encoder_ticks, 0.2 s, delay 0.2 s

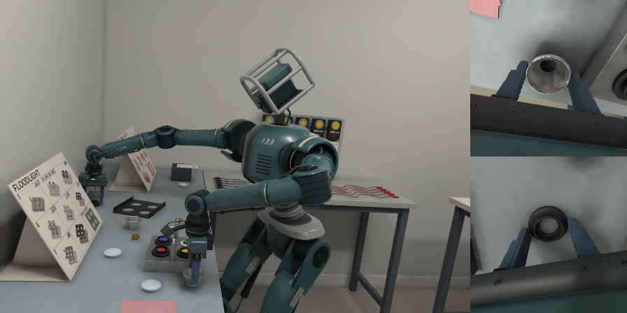R joints 86 44 -112 36 -76 74 -80, 562 -517 20, -2 -9 -100, 95 -32 0, 55. L joints 95 47 -112 102 -90 71 32, 456 219 37, 0 -1 -100, -38 -92 1, 59. Torso joints 355. Base. Camera 919 1067 574, -54 -82 -20, -84 54 9
3028,2547,771,2458,1180,2889,1136,55,3123,2579,779,3207,1022,2858,2412,59,355,0,0,2048

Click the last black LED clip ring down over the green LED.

3028,2547,771,2458,1180,2889,1136,33,3123,2579,779,3207,1022,2859,2412,49,355,0,0,2048
